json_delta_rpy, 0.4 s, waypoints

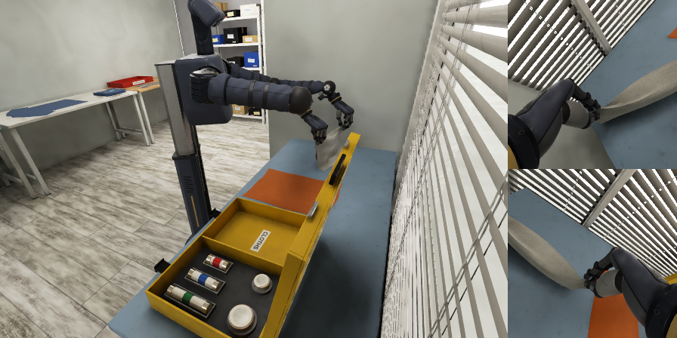R 531 -52 140, 4 -3 -100, 80 -60 4, 0, tips 16 37 124, 23 49 125, 6 46 125, -10 43 56, -22 42 51. L 701 120 140, 4 -3 -100, -71 71 -5, 1, tips 14 -35 125, 23 -50 126, 5 -52 126, -10 -43 56, -22 -42 51. Base. Camera 248 -1157 622, -3 88 -48, 100 -1 -7

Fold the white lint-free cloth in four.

{"right": {"position": {"x": -49.7, "y": 50.3, "z": -60.0}, "rotation": {"roll": 0.2, "pitch": 0.5, "yaw": 0.9}, "thumb": {"thumb_x": 2.0, "thumb_y": 27.8, "thumb_z": -12.2}, "index": {"index_x": -4.5, "index_y": -15.3, "index_z": -7.1}, "middle": {"middle_x": -2.2, "middle_y": -13.7, "middle_z": -8.9}, "ring": {"ring_x": 0.2, "ring_y": 0.3, "ring_z": -0.5}, "little": {"little_x": 0.6, "little_y": -0.9, "little_z": 0.7}}, "left": {"position": {"x": -49.7, "y": 50.3, "z": -60.0}, "rotation": {"roll": 0.4, "pitch": 0.6, "yaw": 1.2}, "grip": 0.00, "thumb": {"thumb_x": 4.9, "thumb_y": -32.4, "thumb_z": -14.8}, "index": {"index_x": -4.3, "index_y": 16.6, "index_z": -7.7}, "middle": {"middle_x": -0.4, "middle_y": 15.1, "middle_z": -8.4}, "ring": {"ring_x": -0.3, "ring_y": 0.5, "ring_z": 0.2}, "little": {"little_x": 0.6, "little_y": 0.8, "little_z": 0.6}}, "base": {"forward": 0.0, "left": 0.0, "turn_left": 0.1}}
